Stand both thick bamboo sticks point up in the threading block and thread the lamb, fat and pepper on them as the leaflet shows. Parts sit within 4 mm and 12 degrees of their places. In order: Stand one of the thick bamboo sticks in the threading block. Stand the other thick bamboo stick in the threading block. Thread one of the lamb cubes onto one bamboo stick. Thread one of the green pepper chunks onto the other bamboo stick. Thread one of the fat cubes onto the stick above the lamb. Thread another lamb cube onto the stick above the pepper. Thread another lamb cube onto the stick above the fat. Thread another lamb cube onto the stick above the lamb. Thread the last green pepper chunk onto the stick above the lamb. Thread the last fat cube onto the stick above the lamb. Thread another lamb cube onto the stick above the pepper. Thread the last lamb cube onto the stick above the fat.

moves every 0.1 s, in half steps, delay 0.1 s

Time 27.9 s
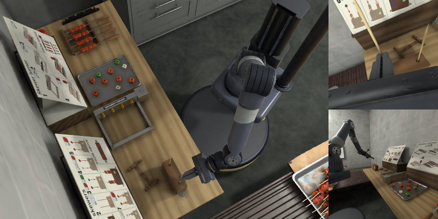C567 R522865332418550471466499594002e581764391

R500550500
R501550502
R501546502
R500538503
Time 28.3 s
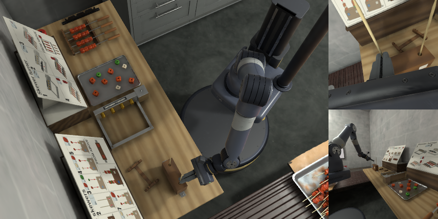C567 R522874332418550471466499594002e579770385

R497536503
R497532505
R498524504
hold
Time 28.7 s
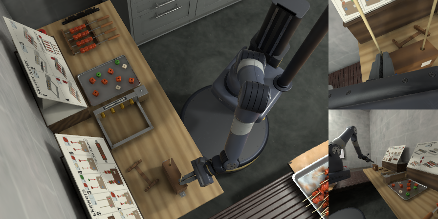C567 R522880331418548470466500594003e578774381

hold
hold
R498510504505500496512
hold
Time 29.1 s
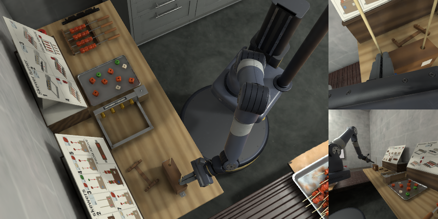C567 R522881331418548470466499594002e578775380

hold
hold
hold
hold
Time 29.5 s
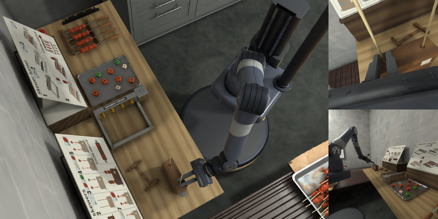C567 R522883332418550471466498594015e578775380

hold
hold
hold
hold
hold
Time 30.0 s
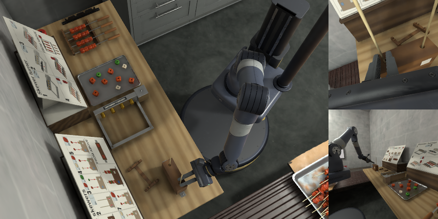C567 R522883332418550471466498594015e578775380

hold
hold
hold
hold
hold
